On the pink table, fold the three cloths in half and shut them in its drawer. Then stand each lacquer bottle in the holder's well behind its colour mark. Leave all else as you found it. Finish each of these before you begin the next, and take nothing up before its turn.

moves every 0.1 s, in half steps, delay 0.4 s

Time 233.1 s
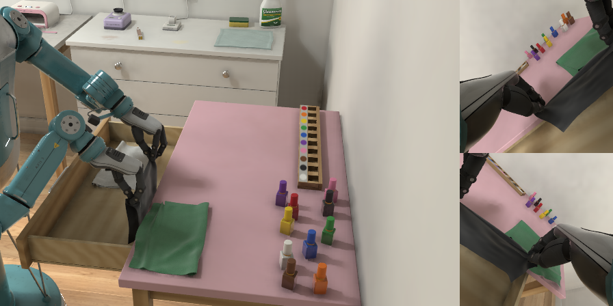C530 R448684509514599498598486487000t517543624i522554626m504547626e380673459 L454684556514599498402514513000t512459625i521453625m505451625e404672623

hold
hold
hold
hold
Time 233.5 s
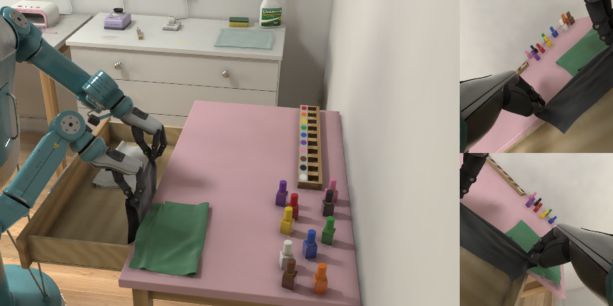C530 R448684509514599498598486487000t517543624i522554626m504547626e380673459 L454684556514599498402514513000t512459625i521453625m505451625e404672623

hold
hold
hold
hold
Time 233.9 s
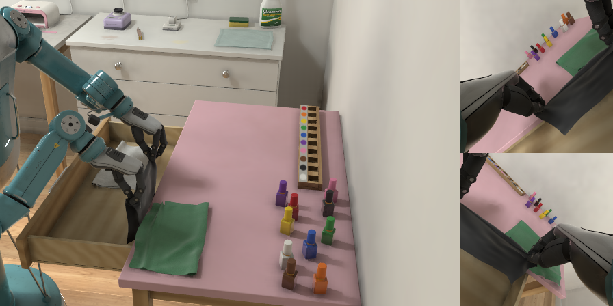C530 R448684509514599498598486487000t517543624i522554626m504547626e380673459 L454684556514599498402514513000t512459625i521453625m505451625e404672623

hold
hold
R500510500 L500508500
R500520500500500502500 L498516500
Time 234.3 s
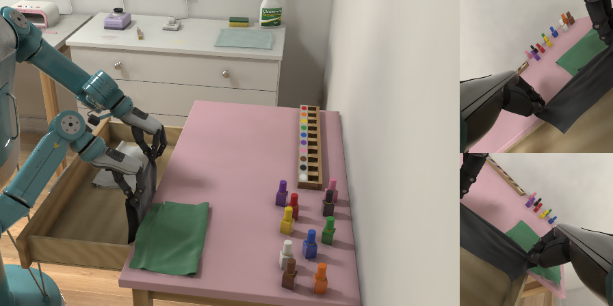C530 R448684509514599498598486487000t517543624i522554626m504547626e380673459 L454684556514599498402514513000t512459625i521453625m505451625e404672623

R498526500 L496522502500500502500
R496526500500500502500 L494524501
R492526499 L490522501502500504500
R490524501500500502500 L484520503
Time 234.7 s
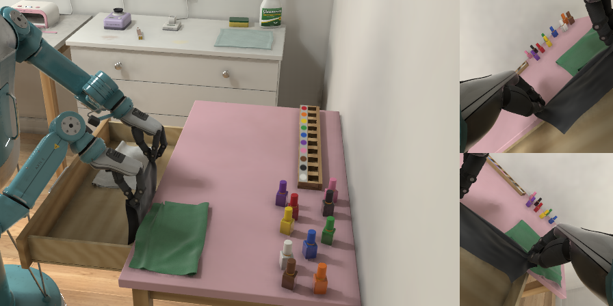C530 R448685509514599498598486487000t517543624i522554626m504547626e379673459 L454685556514599498402514513000t512459625i521453625m505451625e403672623

R482524502502500502500 L478518504e491504511
R474522504502500504500e483508490 L471514505500500502500
R468516503e485506491 L469510505
R468514503 L468510503500500502500
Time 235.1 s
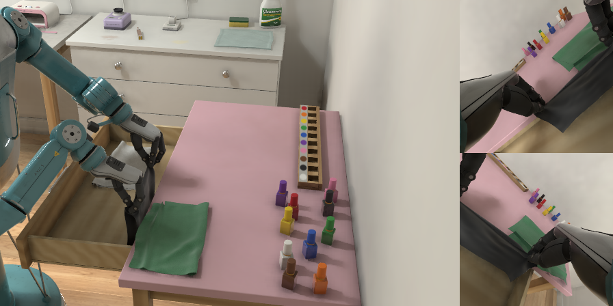C530 R447691509512599498598488487000t517543624i522554626m504547626e377675459 L453690556512599499402512513000t512459625i521453625m505451625e401674624

R468512503 L468510503
R467508505500500502500 L467508505502500502500
R465508505 L469506505
R468506503 L472506503
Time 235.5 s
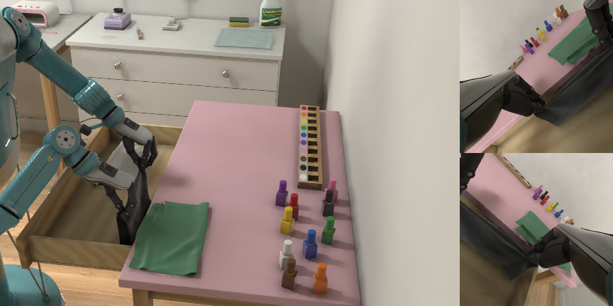C530 R441695510510599499599490487000t517543624i522554626m504547626e374676457 L447693557511599498401511513000t512459625i521453625m505451625e399675627

R470506503 L474504504500500502500
R472502503 L474504504
R476502502500500502500 L476502504
R480502502 L482500504
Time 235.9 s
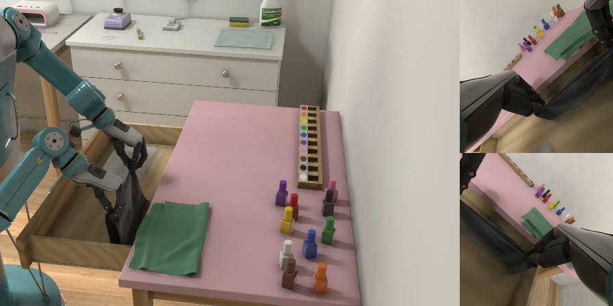C530 R434697511509600499599491487000t517543624i522554626m504547626e370678457 L440695558510600499401510513000t512459625i521453625m505450625e395677628

R488502503 L490500503
hold
hold
hold
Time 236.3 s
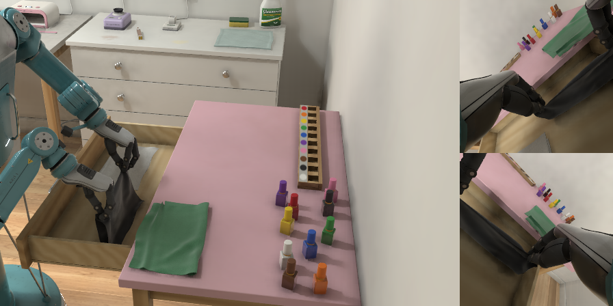C530 R429697511509600499599491487000t517543624i522554626m504547626e366680456 L434695559509600499401509513000t512459625i521453625m505450625e393678629

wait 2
R492504499 L494506501
R486510501 L486512501
R480514502 L480516502
R480516502 L480518502
R476520502 L476522504
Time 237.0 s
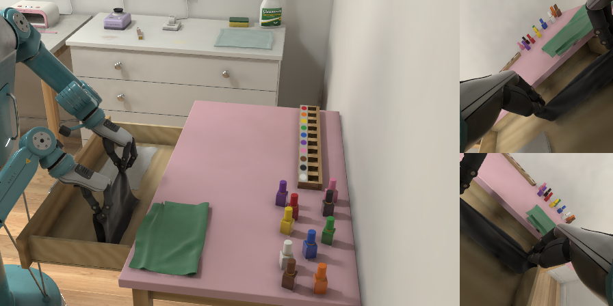C530 R428698512509600499599491487000t517543624i522554626m504547626e366680456 L434695559509600499401509513000t512459625i521453625m505450625e392679629

R476522502e481502490 L474522504
R474522504 L474524504
R472524503 L474528504
R472526503500500502500 L471530505500500502500e481502514
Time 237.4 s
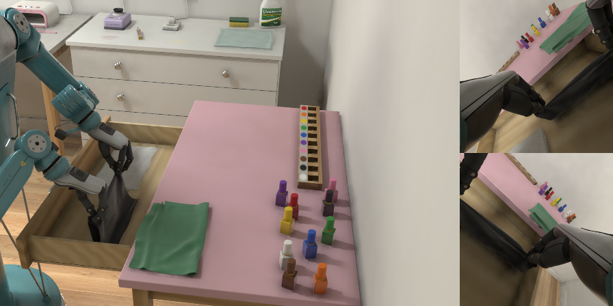C530 R424700512509600499599491487000t517543624i522554626m504547626e362681456 L430698559509600499401509513000t512459625i521453625m505450625e389680630

R472528503 L471530505
R474528504 L472530503502500502500
R472530503500500502500 L472532503
R474528504 L474530504500500502500
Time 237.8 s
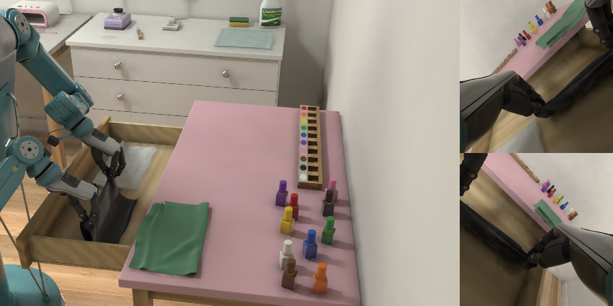C530 R418705513509600499599491487000t517543624i522554626m504547626e358682454 L424704560509600499401509513000t512459625i521453625m505450625e384681633

R476526502502500502500 L476530504500500502500
R476526502 L476528504500500502500
R476524502500500502500 L478528504500500502500
R478522502500500504500 L478526504500500504500
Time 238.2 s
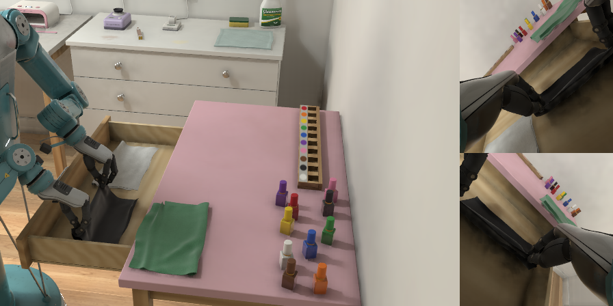C530 R412711513508600499599492487000t517543624i522554626m504547626e352683453 L418710561508600499401508513000t512459624i521453624m505450625e380682635

R480520502500500504500 L480522504502500504500
R482518502501500506500e494500497 L484518503502500504500
R486512503501500506500e498500498 L486514503501500506500
R492506501 L490508501
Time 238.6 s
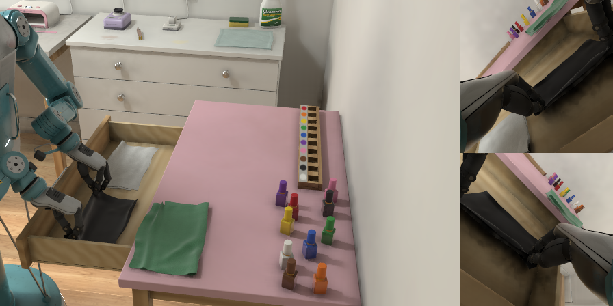C530 R407717514506600499599494487000t517543624i522554626m504547626e347684453 L413716561506600499401506513000t512459624i521453624m505450625e375683637

hold
L500500500
hold
Rt504538478i496472485 Lt508461478i497523487
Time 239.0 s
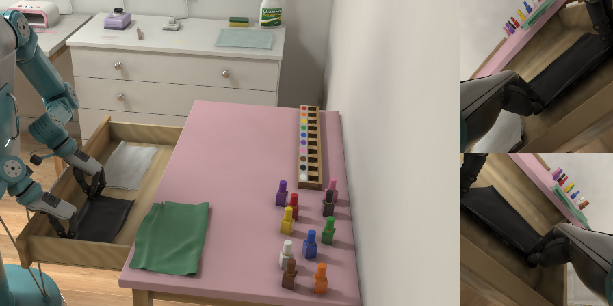C530 R403720515502600500599498487000t517543624i522554626m504547626e345684452 L409720562503600500401503513000t512459624i521453624m505450625e373684638

R500500498500500502500t502527486i497481490m501495494 L500500500500500502500t506472486i498514492m500506495
R500500498500500504500t500503497i499499497m500510500 L500500500500500504500t504496496i500495499m499493499
R502500500501500508500t498485500i499512499m500517500 L502500500501500506500t503513500i500482501m499486500
R502500500501500508500t498481500i498513499m499515499 L502500500501500508500t503517501i499480502m499484501e514496497
R502498500501500508500t498481501i498512500m499514500 L502498500501500510500t503517501i499482500
R500498500501500510500t499492500i499505500m500506500 L500498500501500510500t501507501i500494500m500495501
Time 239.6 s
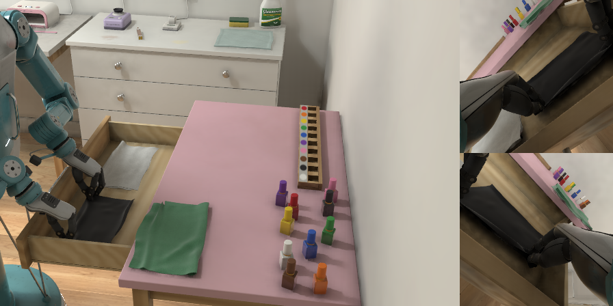C530 R402721515501600500599499487000t517543624i523554626m505548626e345684452 L409721562501600500401501513000t512459624i521453625m505450625e373684638

R496498502501500510500t500499500 L496498500501500510500t500501500
R494498501501500510500i501499500 L494498499501500510500i500502500
R494496501501500510500 L494494499501500508500
R494494501501500508500 L494492501501500508500i500501500
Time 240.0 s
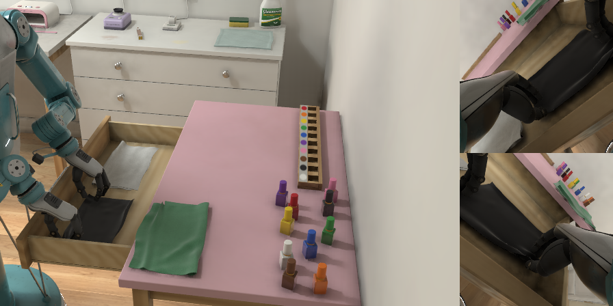C530 R403720515496600501599504487024t515527624i521567625m504565625e347684453 L409721562496600501401496513025t515473624i521433626m504433625e375683637

R494490499 L494490501
R496486500 L496486500
R502478500498500498500 L502478500500500496500
R510470499499500494500 L508472499499500492500
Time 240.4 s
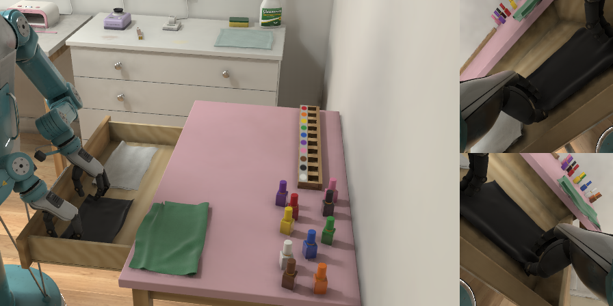C530 R401720515488599502599512487027t515526624i521568625m504568625e348684454 L407720562489599501401489513027t515474624i521432625m504432626e376683636

R522464498499500490500 L522466496499500490500
R535462495499500486500e528494499 L537462495499500488500
R547462494498500482500e532492497 L549460494498500482500
R551466493496500480500e526490498 L551464495498500480500
